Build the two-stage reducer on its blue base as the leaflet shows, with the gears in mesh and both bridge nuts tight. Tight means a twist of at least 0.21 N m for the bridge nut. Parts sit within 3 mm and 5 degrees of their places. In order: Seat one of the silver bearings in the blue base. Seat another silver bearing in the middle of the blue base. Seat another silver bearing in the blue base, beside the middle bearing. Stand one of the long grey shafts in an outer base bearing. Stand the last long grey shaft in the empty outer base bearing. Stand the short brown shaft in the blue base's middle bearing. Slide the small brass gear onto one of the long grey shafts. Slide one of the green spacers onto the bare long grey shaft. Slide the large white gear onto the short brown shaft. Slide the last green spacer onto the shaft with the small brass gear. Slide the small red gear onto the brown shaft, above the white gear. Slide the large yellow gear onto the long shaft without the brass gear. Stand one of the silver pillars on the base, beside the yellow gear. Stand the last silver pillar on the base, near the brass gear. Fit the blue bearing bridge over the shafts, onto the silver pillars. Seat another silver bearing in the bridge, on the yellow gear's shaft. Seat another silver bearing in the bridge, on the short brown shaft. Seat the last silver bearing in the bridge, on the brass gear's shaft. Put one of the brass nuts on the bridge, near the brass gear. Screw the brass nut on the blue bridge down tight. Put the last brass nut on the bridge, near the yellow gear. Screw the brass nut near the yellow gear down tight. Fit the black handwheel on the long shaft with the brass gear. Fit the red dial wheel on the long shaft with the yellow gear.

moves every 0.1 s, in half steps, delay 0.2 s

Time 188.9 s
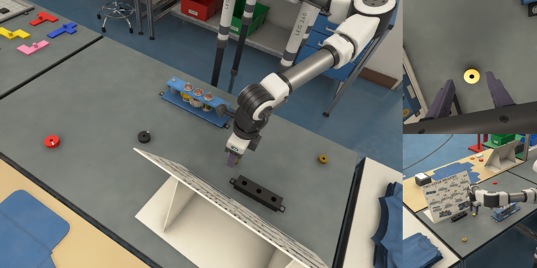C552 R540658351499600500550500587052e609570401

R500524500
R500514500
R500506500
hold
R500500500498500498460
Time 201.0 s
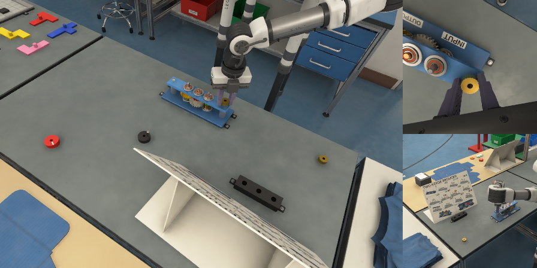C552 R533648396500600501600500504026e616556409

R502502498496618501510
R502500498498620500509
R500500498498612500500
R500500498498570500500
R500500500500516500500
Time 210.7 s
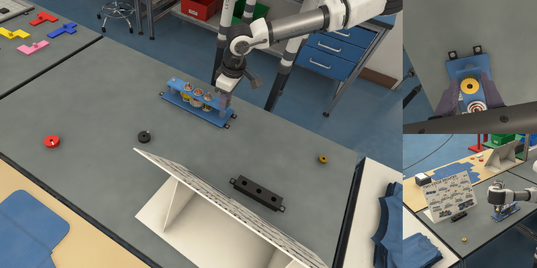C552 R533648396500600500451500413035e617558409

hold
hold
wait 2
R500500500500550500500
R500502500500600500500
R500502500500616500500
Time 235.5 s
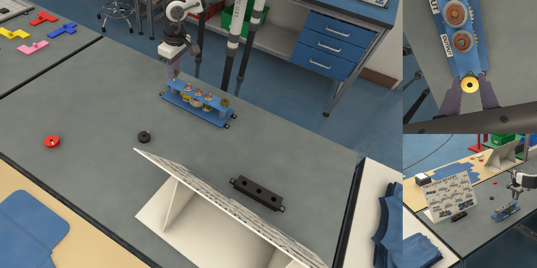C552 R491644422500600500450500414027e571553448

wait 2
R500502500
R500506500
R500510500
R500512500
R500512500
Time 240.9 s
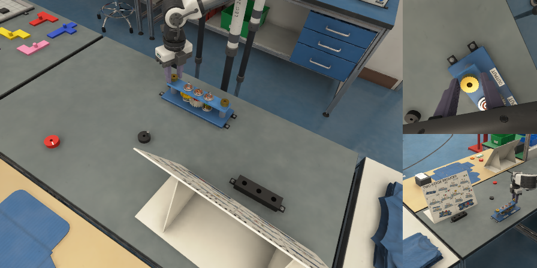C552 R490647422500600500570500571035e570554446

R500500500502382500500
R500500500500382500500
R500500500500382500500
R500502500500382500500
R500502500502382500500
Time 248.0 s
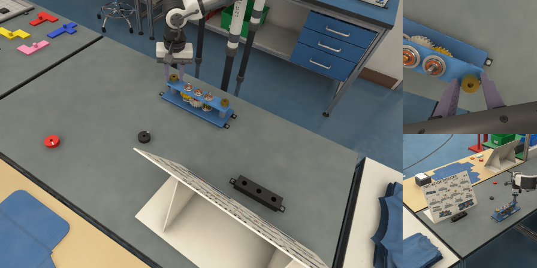C552 R490648422500600501402500480035e570555446

R500500500500382498465
R500500502502382498500
R500500500502390500500e502508500
R500500500500430500500
R500500500500474500500
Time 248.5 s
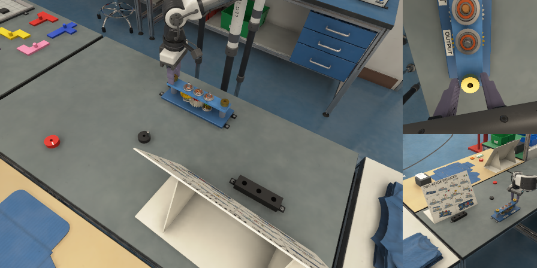C552 R490648422500600500474500403035e570555446

hold
hold
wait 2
R500500500500550500500
R500500500500600500500
R500500500500618500500
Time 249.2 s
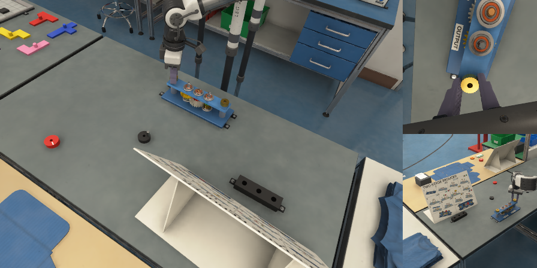C552 R490648422500600500495500400027e571556446

R500500500498618500500
R500500500498618500500
R500500502498620500500
R500500502498620502500
R500500502500618502500
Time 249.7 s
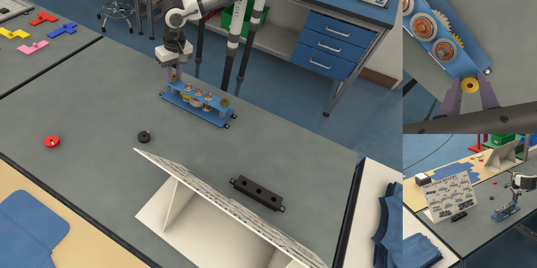C552 R490648422500600500412500453027e570555446

R500500502500618500500
R500502502498618500500
R500502502498618500500e502506502
R502502502500620500500
R502500502500620500500
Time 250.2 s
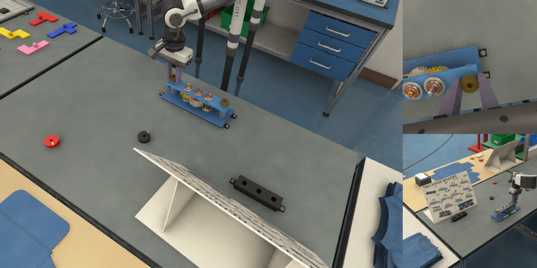C552 R490648422500600500419500558027e570554446

R502500502500618500500
R502500500500618500500
R502502500500618500500
R502502500498618500500
R502502500498620500500
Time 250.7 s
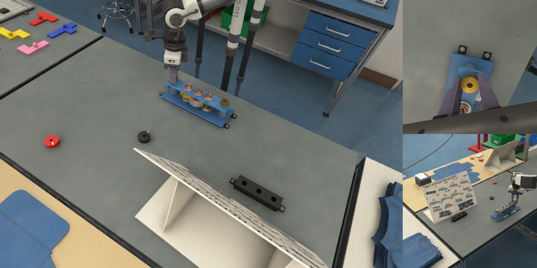C552 R490648422500600500506500600027e570554446

R502500500498620500500
R502500500498618500500
R502500500498618500500
R502500500498620500500
R500500500498620500500
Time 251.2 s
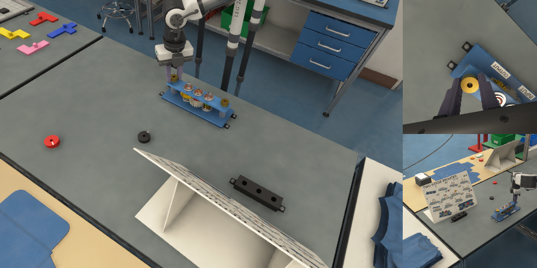C552 R490648422500600501596500528027e570553446

R500500500498618500510
R500500500498618500508
R500500500498610500500
R500500500500570500500
R502500500500518500500
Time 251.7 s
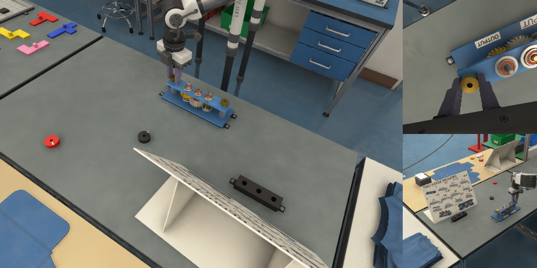C552 R490648422500600500568500426031e569552446

R500500500500454500500e507508503
R500500500500404500500
R500500500500384500500
R500500500502382500500
R500500500502382500500
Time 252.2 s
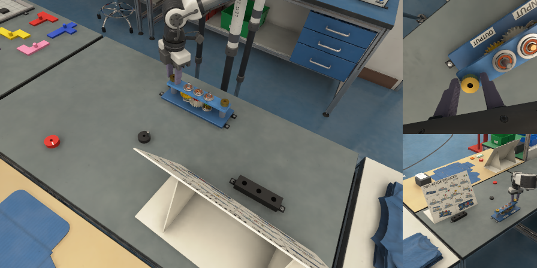C552 R490648422500600500571500430035e570553446

R500500500500382500500
R500500500500382500500
R500500500502382500500
R500500500502380500500e502508500
R500500500502380500500
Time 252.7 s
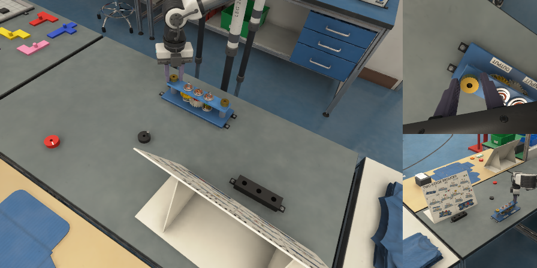C552 R490648422500600500598500522035e570553446

R500500500500382500500
R500500500500382500500
R500500500500382500500
R500500500502382500500
R498500500502382500500
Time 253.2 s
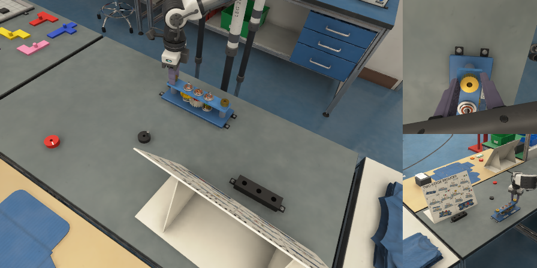C552 R490648422500600500523500597035e570554446

R498500500500382500500e504510501
R500500500500382500500
R500500500502380500500
R500500500502380500500
R500502500500382500500
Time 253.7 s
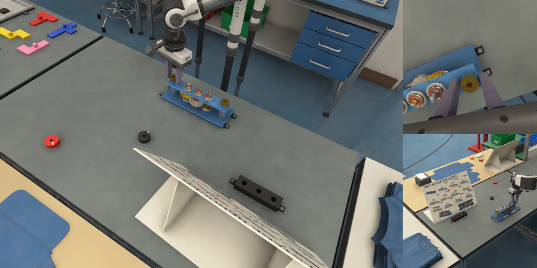C552 R490648422500600500417500555035e571556446

R502500500500382500500
R500500500502382500500
R500500500502382500500
R500500500502380498465e502508498
R500500500502380498500
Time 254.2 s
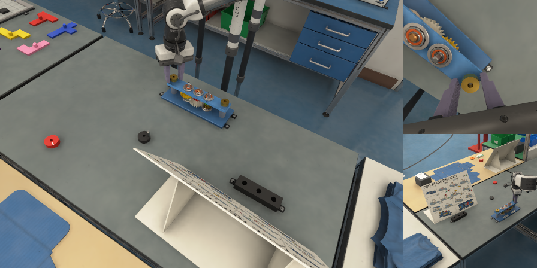C552 R490648422499600500414500449035e571556447

R500500500502390500500
R500500500500432500500
R500500500500476500500
R500500500500496500500
hold
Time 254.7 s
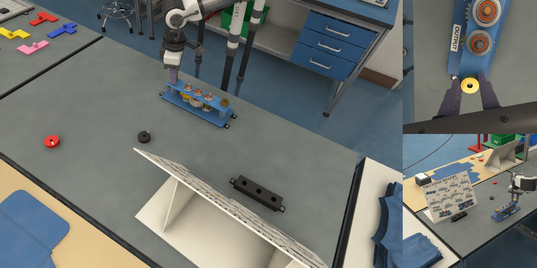C552 R490648422500600500493500400027e571557446

hold
hold
R500500500500550500500
R500500500498600500500
R500500500498618500500
R500500500498618500500
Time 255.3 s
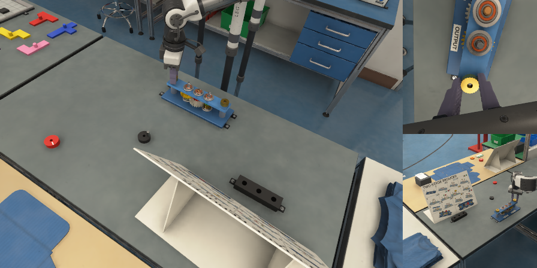C552 R490648422500600500480500402027e571557446

R500500500498618500500
R500500502498618502500
R500500502498618502500
R500500502498618502500
R500500502498620500500
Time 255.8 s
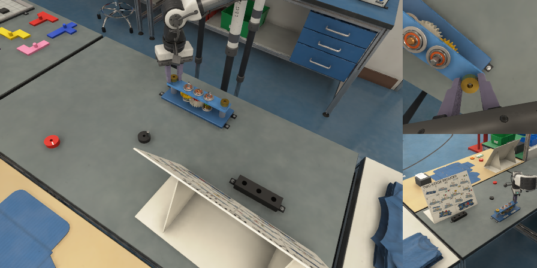C552 R490648422500600500403500474027e570555446

R500500502500620500500
R500500502500618500500
R502500502500618500500e502506502
R502500502500618500500
R502500502498618500500
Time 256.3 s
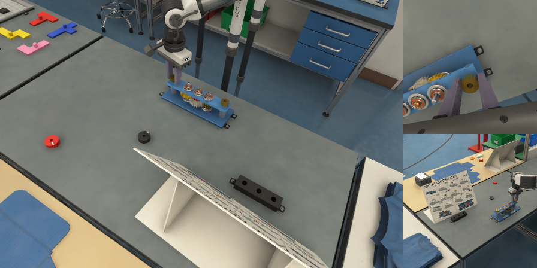C552 R490648422500600500434500575027e570554446

R502500502498618500500
R502500500500618500500
R502500500500620500500
R502500500498620500500
R502500500498618500500
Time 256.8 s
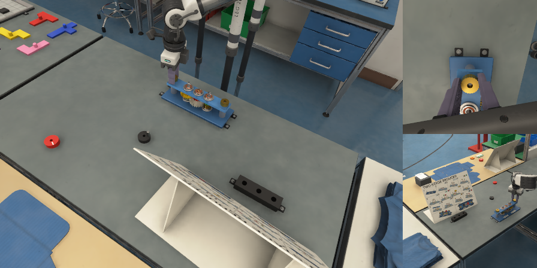C552 R490648422500600500527500596027e570554446

R502500500498618500500
R502500500498618500500
R502500500498618500500
R502500500498618502500
R500500500498620502510
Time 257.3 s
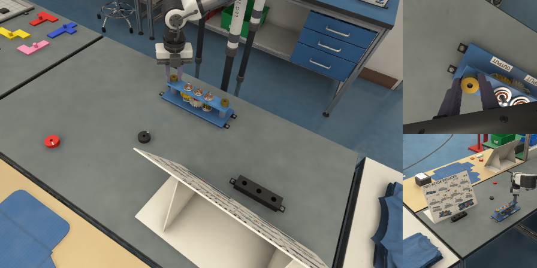C552 R490648422500600501598500518027e569553446

R500500500498620500508
R500500500498610500500
R500500500500568502500
R500500500500516500500
R500500498500454500500
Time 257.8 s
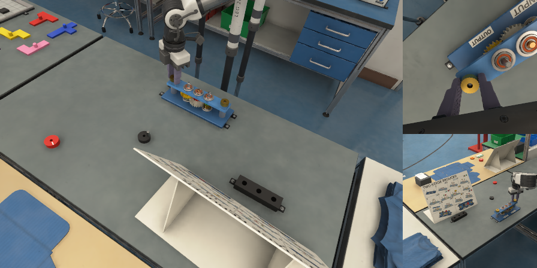C552 R490648422500600500560500420028e569552446

R500500500500406500500e502506502
R500500500500386500500
R500500500502382500500
R500500500502382500500
R500500500502382500500
